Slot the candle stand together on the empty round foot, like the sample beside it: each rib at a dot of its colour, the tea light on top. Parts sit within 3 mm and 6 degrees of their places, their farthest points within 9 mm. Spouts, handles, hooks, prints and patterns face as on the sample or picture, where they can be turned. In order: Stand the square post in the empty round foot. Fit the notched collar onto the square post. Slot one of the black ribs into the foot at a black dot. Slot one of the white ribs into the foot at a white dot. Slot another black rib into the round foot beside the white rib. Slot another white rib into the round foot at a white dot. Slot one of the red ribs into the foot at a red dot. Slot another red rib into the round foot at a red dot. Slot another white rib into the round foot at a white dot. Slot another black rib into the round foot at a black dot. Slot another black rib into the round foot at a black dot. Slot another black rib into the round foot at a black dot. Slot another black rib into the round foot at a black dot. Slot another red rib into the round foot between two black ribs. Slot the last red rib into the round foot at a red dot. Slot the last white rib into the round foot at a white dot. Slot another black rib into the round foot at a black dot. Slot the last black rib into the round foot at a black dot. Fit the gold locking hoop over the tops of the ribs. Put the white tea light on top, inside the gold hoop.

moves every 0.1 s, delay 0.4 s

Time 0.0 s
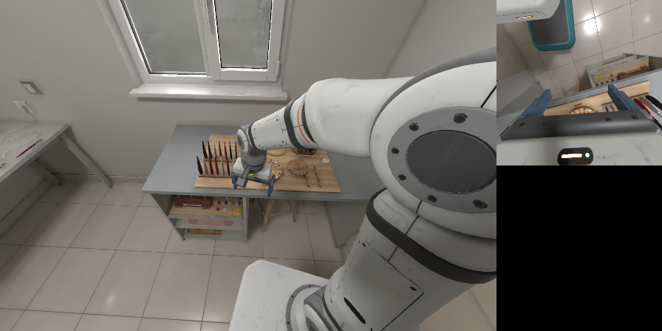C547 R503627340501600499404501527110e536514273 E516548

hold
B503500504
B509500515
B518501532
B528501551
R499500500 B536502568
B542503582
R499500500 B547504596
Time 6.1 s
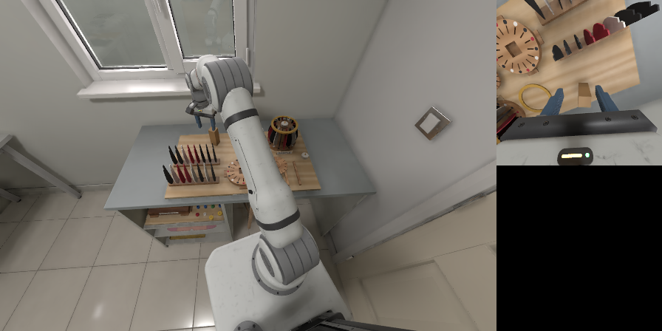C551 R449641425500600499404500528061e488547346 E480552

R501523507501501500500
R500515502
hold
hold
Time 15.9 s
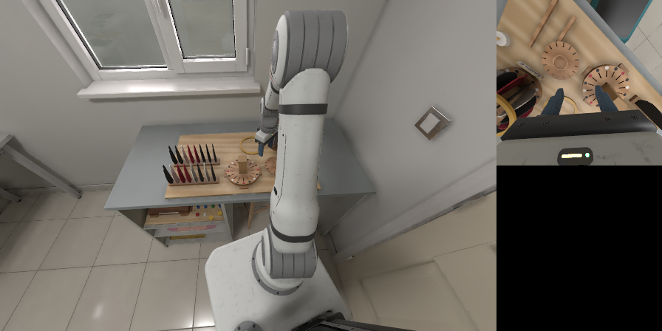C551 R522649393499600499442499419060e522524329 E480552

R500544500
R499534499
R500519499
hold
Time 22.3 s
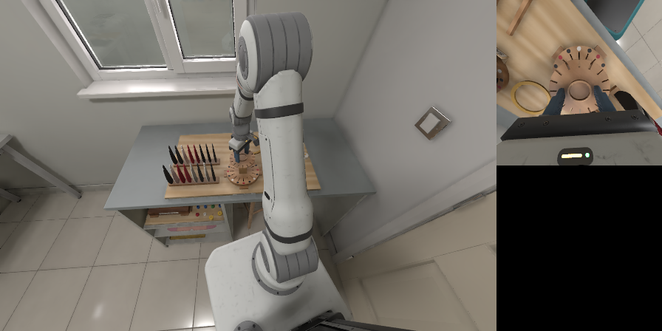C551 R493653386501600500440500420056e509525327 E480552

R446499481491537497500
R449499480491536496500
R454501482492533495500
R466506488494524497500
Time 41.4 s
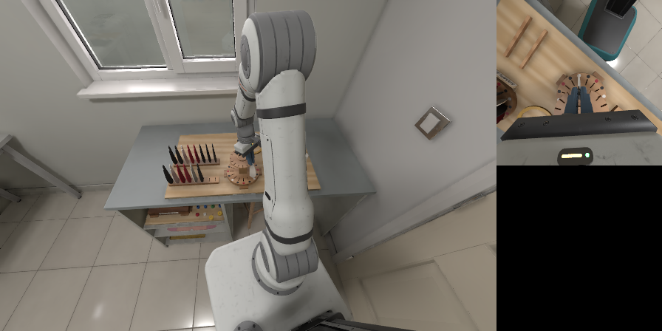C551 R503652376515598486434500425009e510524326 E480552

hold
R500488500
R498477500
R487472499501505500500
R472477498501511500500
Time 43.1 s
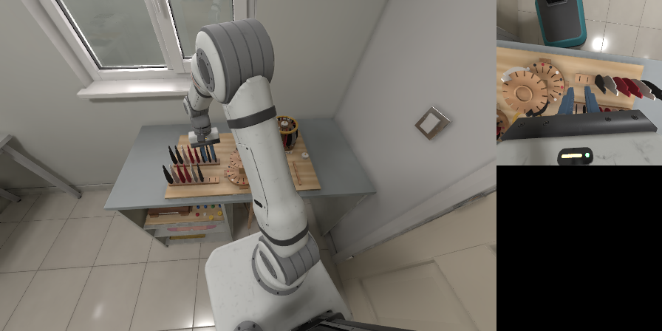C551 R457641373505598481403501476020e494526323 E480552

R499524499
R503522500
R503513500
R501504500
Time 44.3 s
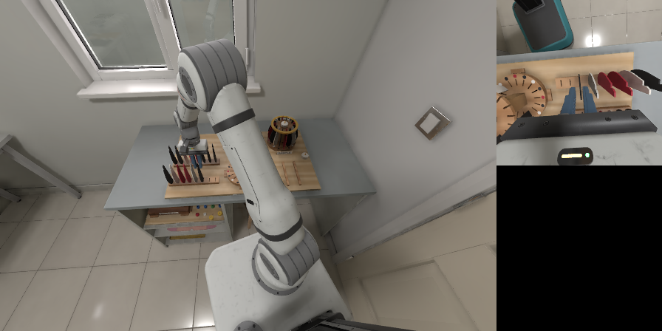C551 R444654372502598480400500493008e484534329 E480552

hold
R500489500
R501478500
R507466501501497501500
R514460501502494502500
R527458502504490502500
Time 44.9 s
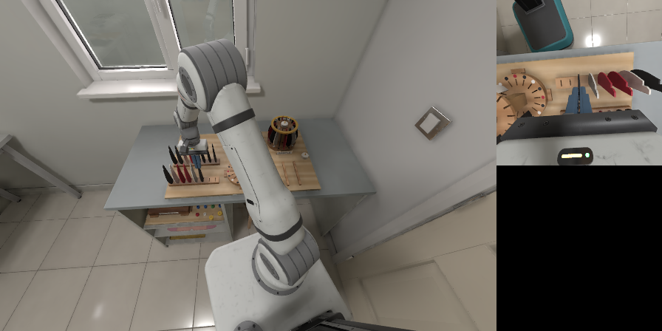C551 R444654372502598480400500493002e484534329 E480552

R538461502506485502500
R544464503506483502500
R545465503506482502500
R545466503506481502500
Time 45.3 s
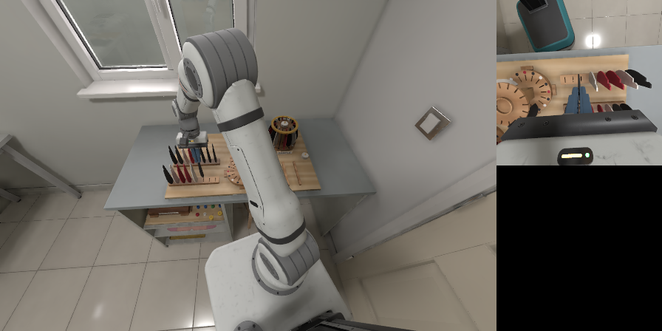C551 R447642373501598482401499488002e490528324 E480552

R547467503506481501500
R549471503506480500500
R552476503504478500500
R554483503503476499500
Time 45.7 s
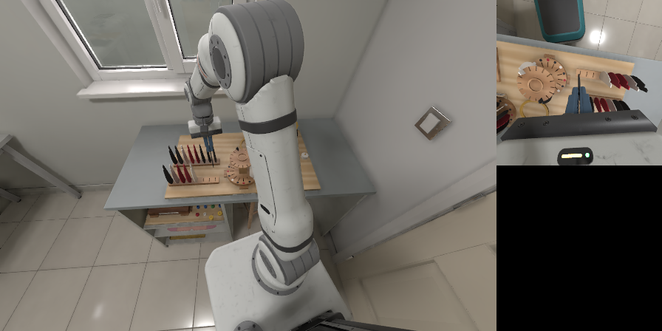C551 R464626374501600490406497466002e503519312 E480552

R556489503502475499500
R557495503500474498500
R557501503499473498500
R552514503499474498500
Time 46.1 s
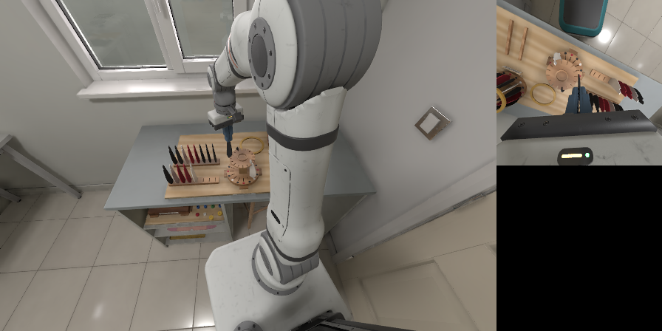C551 R484614375500600498420499440002e514514300 E480552

R542527503500478498500
R521541504500486499500
R502551505500493499500
R490556505
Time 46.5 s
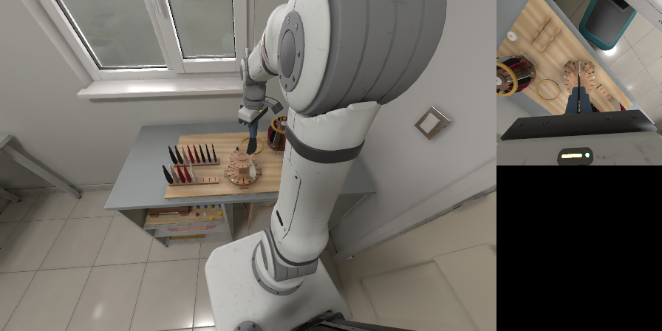C551 R507611376501600499448500415002e520512295 E480552

R487553504
R489544502
R492533502
R495518501
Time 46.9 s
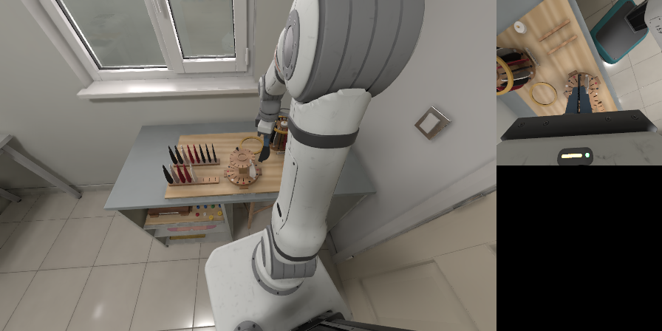C551 R517626378503600499468500405002e521514303 E480552

hold
hold
hold
hold
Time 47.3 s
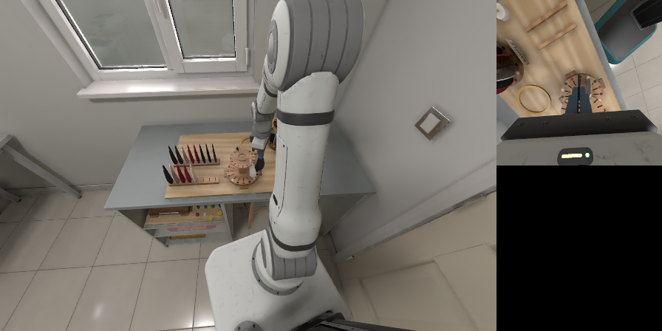C551 R513645379503600499468500405002e518519317 E480552

R497502501
R494504501
R495508501
R498510500
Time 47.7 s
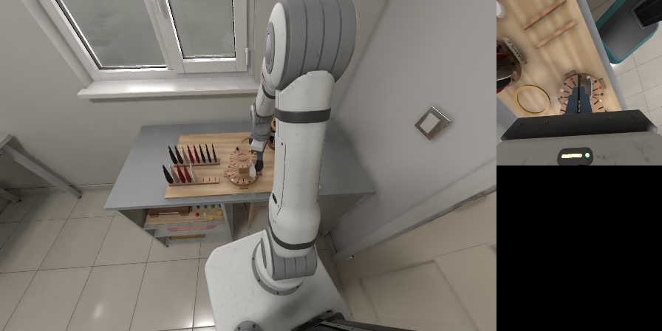C551 R513647379503600499468500405002e518519318 E480552

hold
R500502500
hold
hold
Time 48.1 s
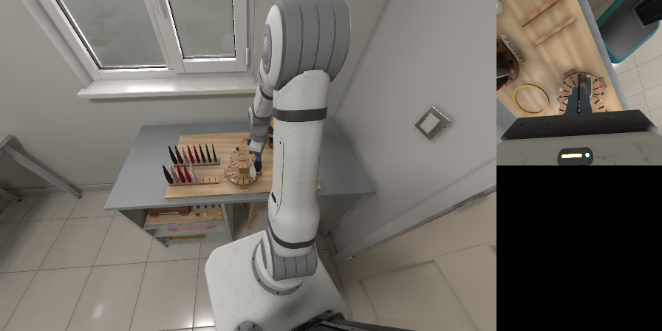C551 R511649379503600499468500405002e517520320 E480552

hold
R499500501499500499500
R498500501499500498500
R497500502499500497500
R496500501499500497500
R497500501499500497500
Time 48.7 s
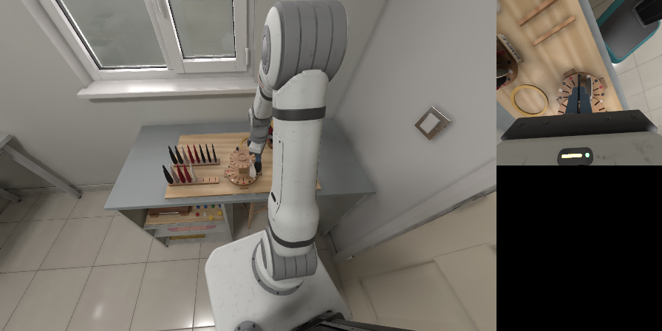C551 R511650379503600499468500405002e517521321 E480552

R497500501
hold
R499500500500500500500
hold
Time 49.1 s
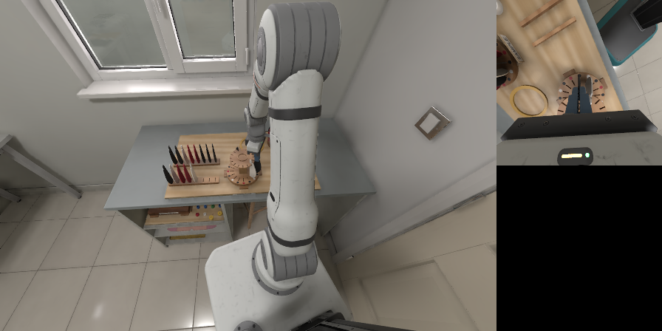C551 R510650380508600497468500405002e515521322 E480552

hold
R497502501499500498500
R494504502498500495500
R492507502498500493500
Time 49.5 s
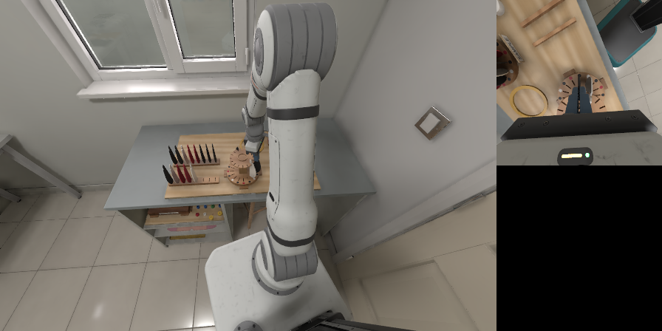C551 R509650380509600497468500405002e514522322 E480552

R493510502498499494500
R495509501
R498507500499500499500
hold
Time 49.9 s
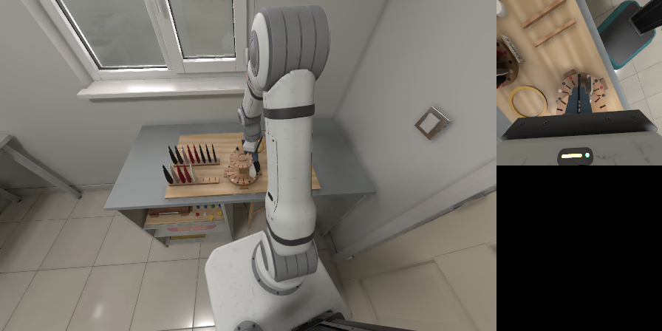C551 R508651381514599495468500405002e513522324 E480552

hold
R500504500
R500502500
R500501500
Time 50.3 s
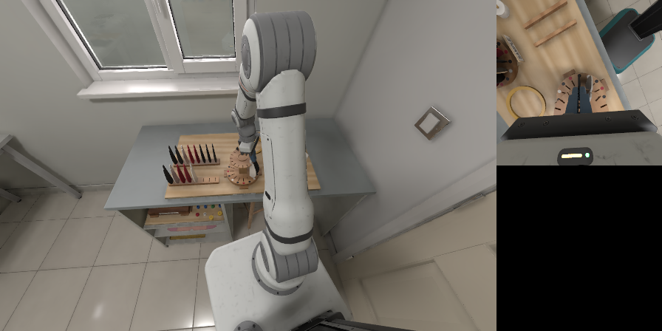C551 R506652382519598494469500405002e510524327 E480552

hold
hold
R499501500500500501510
R499501500500500501507
hold
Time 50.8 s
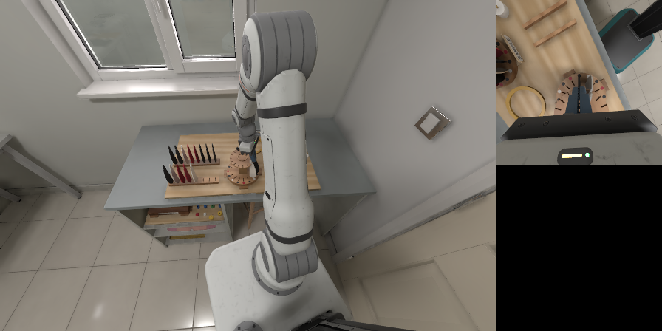C551 R506652381519598493468500405002e510524327 E480552

hold
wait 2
R500488499
R498477499500501500500
R487472498501506500500
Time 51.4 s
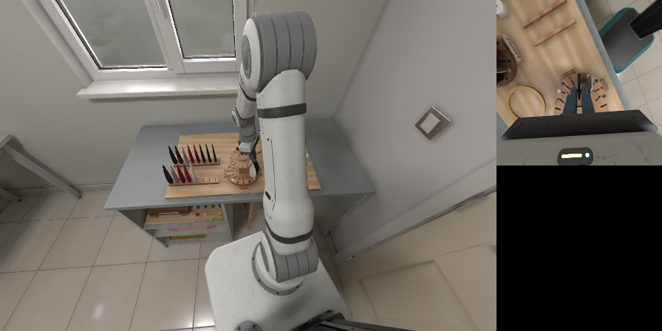C551 R506652381519598493468499405008e510524327 E480552

R473477497501513501500
R458487495500520501500
R450495494500524502511
R446500493501526502500
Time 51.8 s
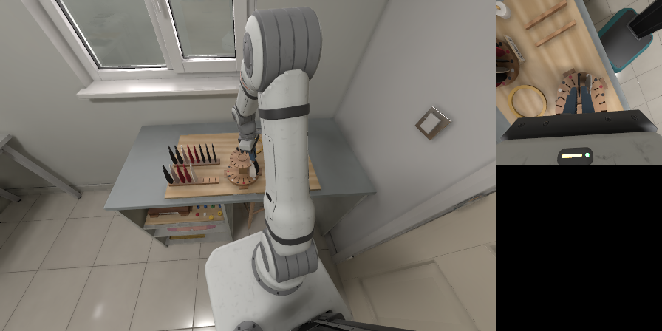C551 R506648381518598493468499405008e511523324 E480552

R445500493501526501500
R446501492500526501500
R446501493499526501500
R446500493499526501500
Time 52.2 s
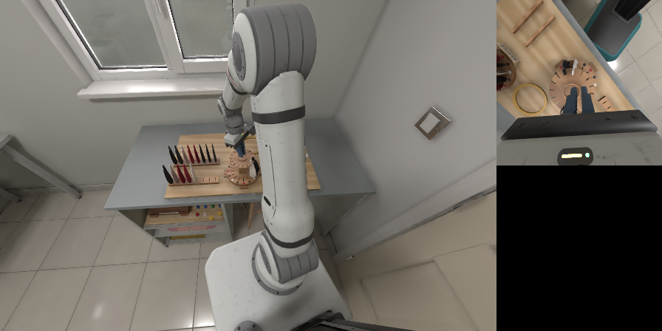C551 R490641379515598490445500416008e506522321 E480552

R445500493499526501500
R446500493498526501500
R449501494498525500500
R457505495498521500500
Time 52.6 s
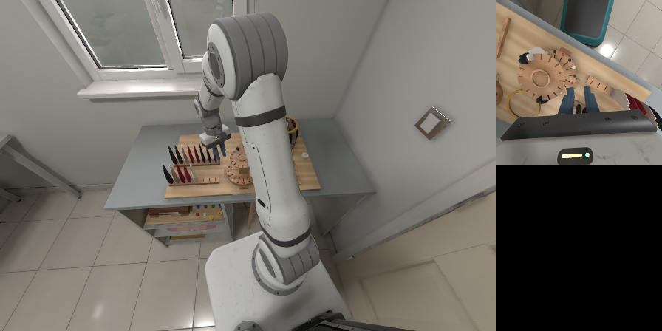C551 R468641376510599486418501442019e497525322 E480552

R467510495499516500500
R480517497499510500500
R491522499500505501500
R499524500500502501500
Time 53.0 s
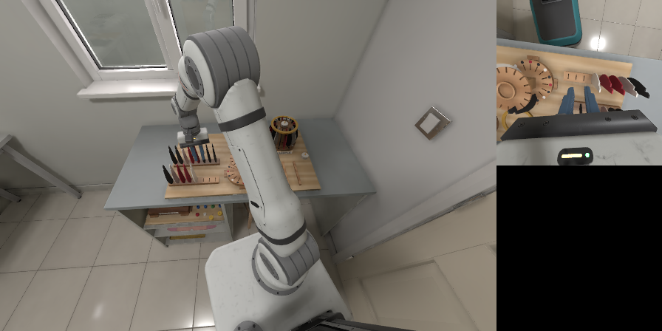C551 R446641373505598482403500476019e488529324 E480552

R503521500500501500481
R503514500500500500500
hold
hold
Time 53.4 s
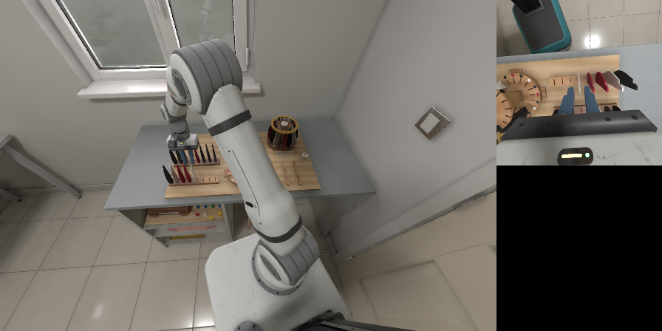C551 R436648372502598480400500492019e482534327 E480552

hold
hold
hold
hold
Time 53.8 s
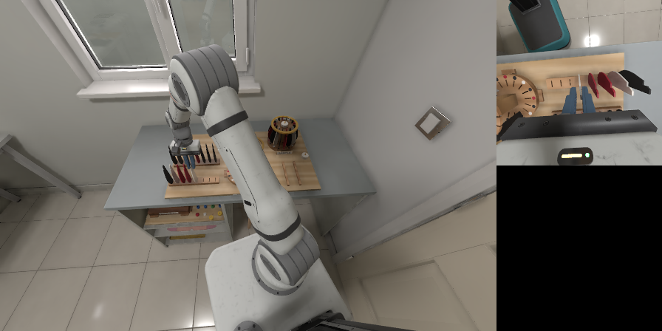C551 R437654372502598480400500493006e480536329 E480552

R500490500
R500479500
R504468502501496501500
R511463505501491502500
R523461511503481504500
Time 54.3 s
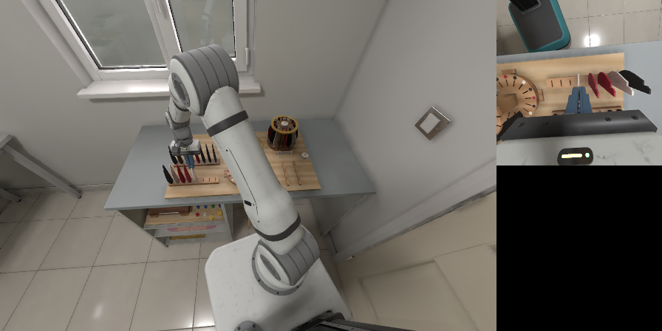C551 R437654372502598480400500493002e480536329 E480552

R533463517505472505500
R539466520506467505500
R540468520506466504500
R540468520506465503500
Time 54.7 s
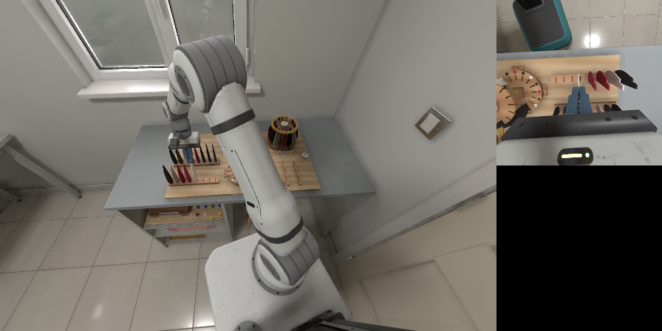C551 R439642373501598481401499487002e485531325 E480552

R541468520506464502500
R542471521506463502500
R544475522505461501500
R546480523504459500500
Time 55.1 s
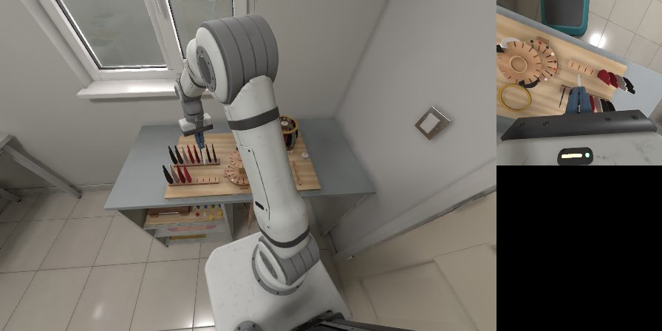C551 R454628381500599489416494446002e496524319 E480552

R548485523504457500500
R549491524503455500500
R550496523502454499500
R550500523501454498500
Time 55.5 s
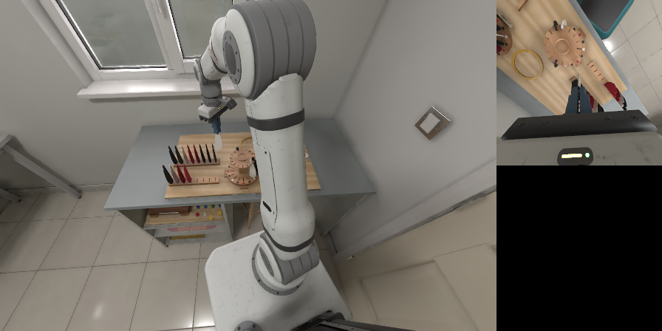C551 R471616389500600497456497410002e506519315 E480552

R548503522501454498500
R542515518501458498500
R533530512500464498500
R516543502500478499500
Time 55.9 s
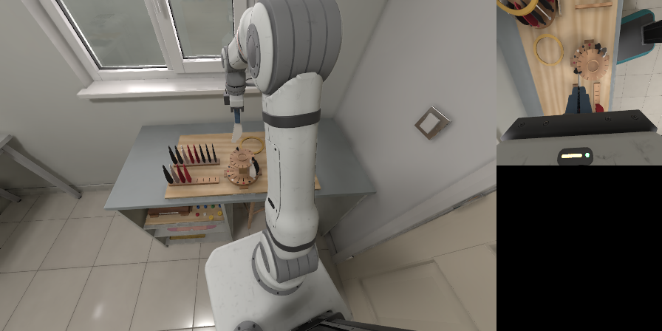C551 R491612399500600500518500402002e513519316 E480552

R501550494500491500500
R493551489501498500500
R491550489
R493541491
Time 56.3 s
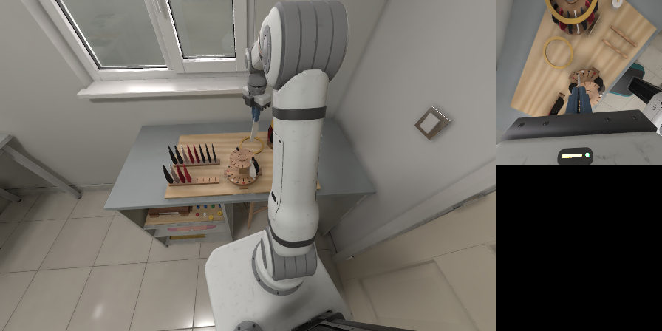C551 R509618407501600501570500428002e517521322 E480552

R495531493
R497516495
hold
hold
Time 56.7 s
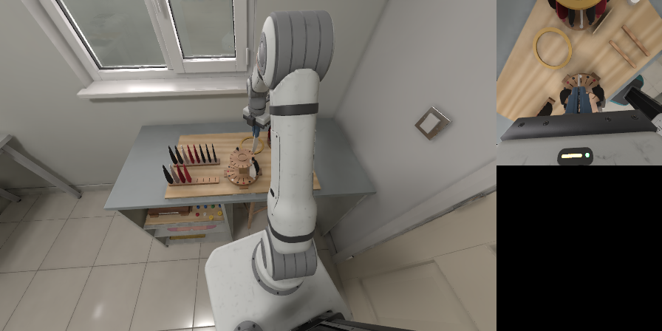C551 R508639403501600501575500434002e516525329 E480552

hold
R500500500
hold
hold
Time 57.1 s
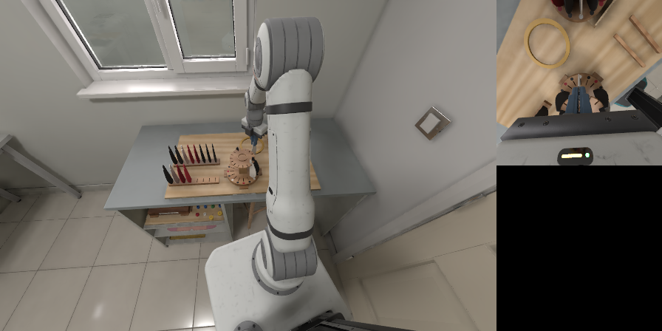C551 R506647401501600502575500434002e515527332 E480552

R498502497
R497505495
R497508495
R499509498
R500507500
hold
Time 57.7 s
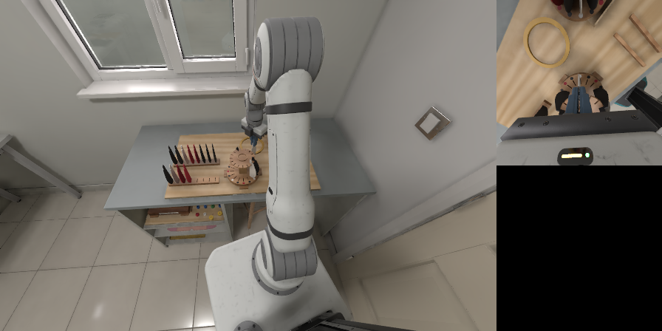C551 R506648401501600501575500434002e515527332 E480552

hold
hold
hold
R499500500500500499500
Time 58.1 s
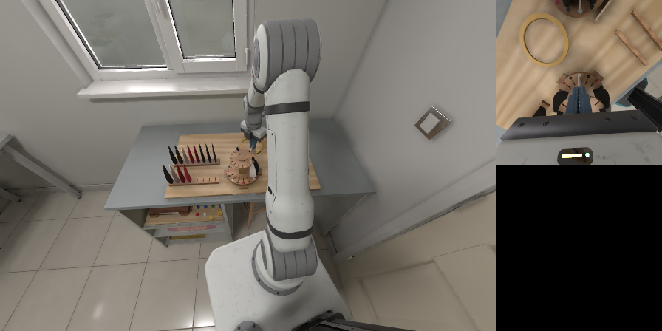C551 R505650400501600501575500434002e514528333 E480552

R498500499501500498500
R497500498502500498500
R497500497503500498500
R498500497
R498500498502500499500
hold
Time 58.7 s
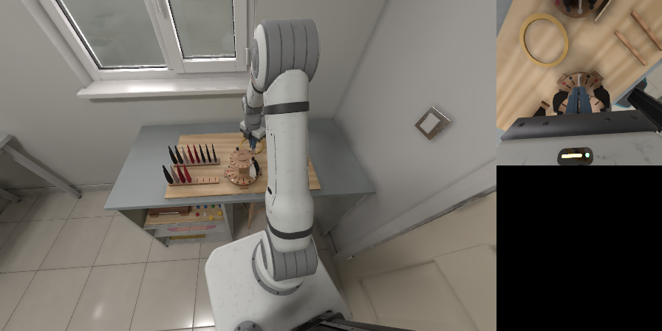C551 R505650400503600502575499434002e514528333 E480552

hold
hold
R498501498502500498500
R496503495505500496500
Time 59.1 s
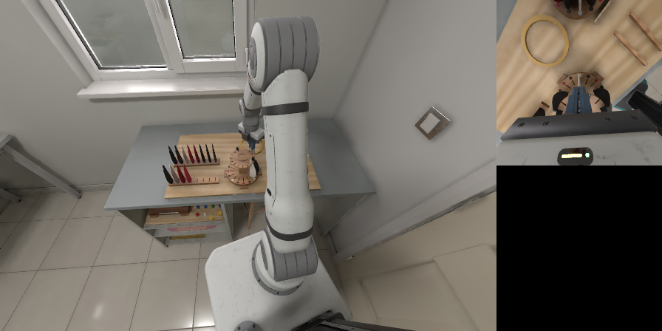C551 R504650399506600506575499434002e513527331 E480552

R495506493506500495500
R495509494505499496500
R496509496
R498507498501500499500
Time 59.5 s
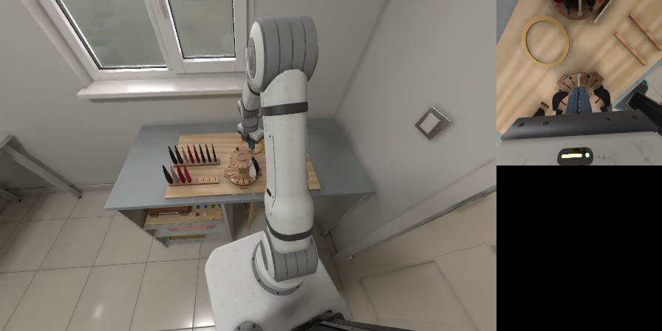C551 R504650398508599508575499434002e512526331 E480552

hold
R500505500
R500503500
R500501500
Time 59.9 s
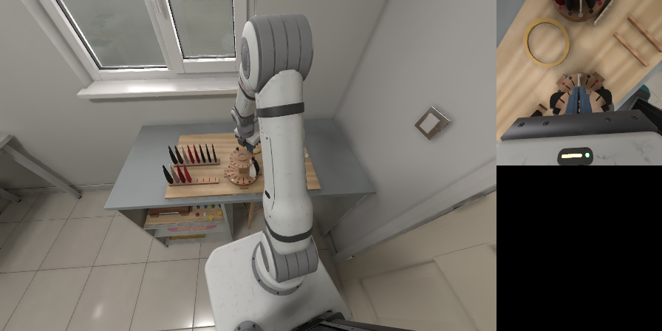C551 R502652397513598514576499435002e510526329 E480552

hold
hold
R500501500500500501510
R499501500499500501507
hold
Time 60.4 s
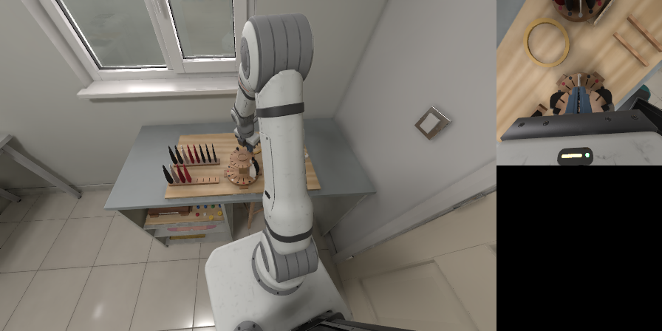C551 R502652396513598514576499434002e509525329 E480552

R499501499500500500500
hold
hold
R500500500
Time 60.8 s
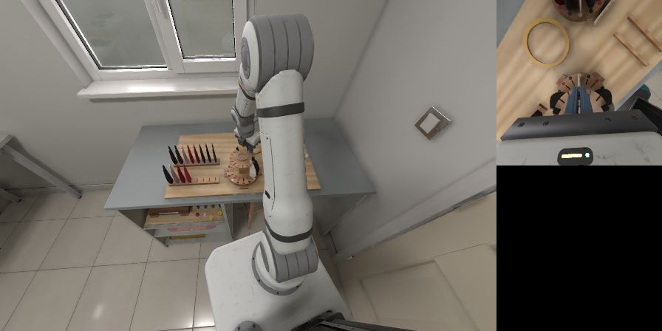C551 R502652396513598514575499434008e510526329 E480552

hold
hold
hold
hold
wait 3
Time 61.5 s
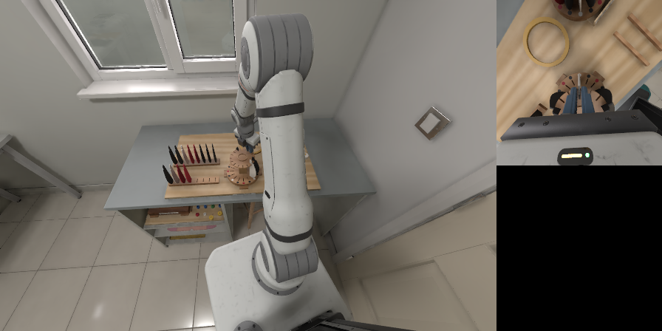C551 R502652396513598514575499434008e509526329 E480552

R500488500
R498476500500502500500
R488472496500511502500
R476478492499521504500
R463487488499533506500
R455495485498541506511
R452500483498544506500
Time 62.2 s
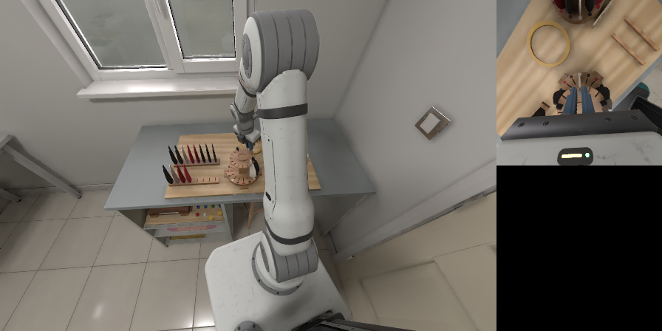C551 R501646396513598514574500432008e510524326 E480552

R451501484497545505500
R451501484497546504500
R451500484497546503500
R451501483496545501500
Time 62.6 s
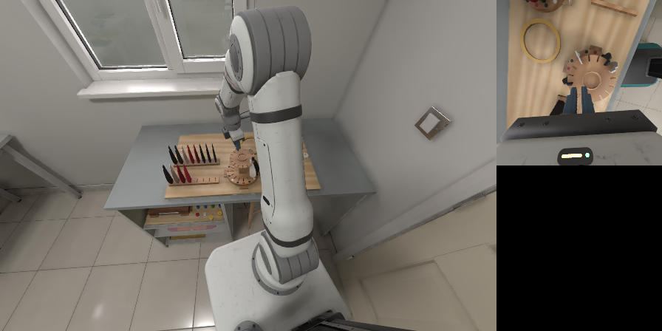C551 R485641391511599506533503406008e506522322 E480552

R451500483496545501500
R451500484496545500500
R451500484496545499500
R452500484495545497500
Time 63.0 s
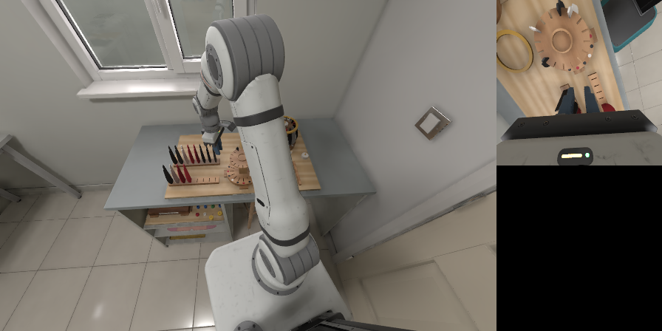C551 R465642384508600497468500405019e498525323 E480552

R455501484495543497500
R462504487495536497500
R471509490496528497500
R481516494498518498500
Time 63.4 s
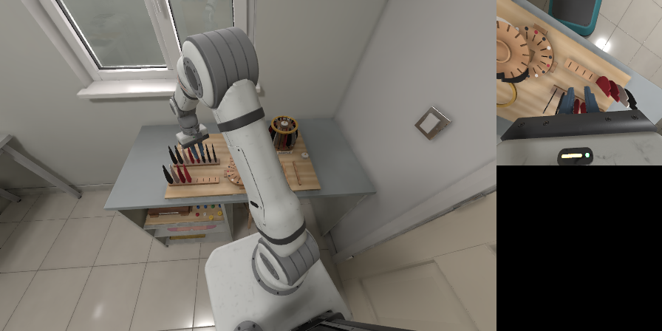C551 R445642377505599488418497443019e488529324 E480552

R491521496499509499500
R499523499
R503522500500501501481
R503514500
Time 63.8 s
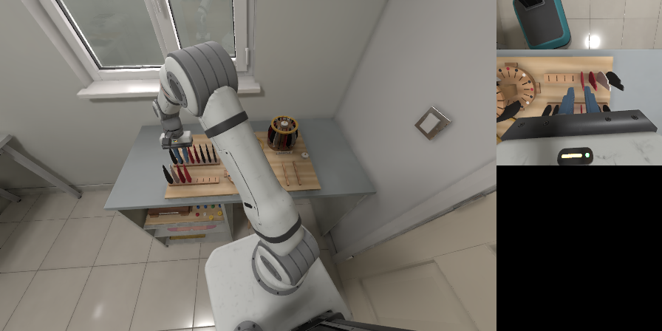C551 R430644372503598481401500488019e480534326 E480552

hold
hold
hold
hold
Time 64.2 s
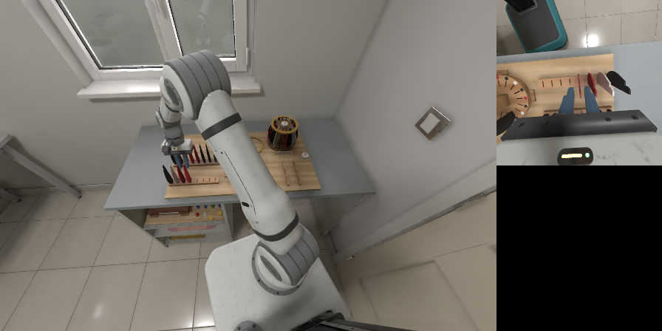C551 R429654371502598480400500493017e477538329 E480552

R500500500
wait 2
R500489500
R500478501500498500500
R505468504501492502500
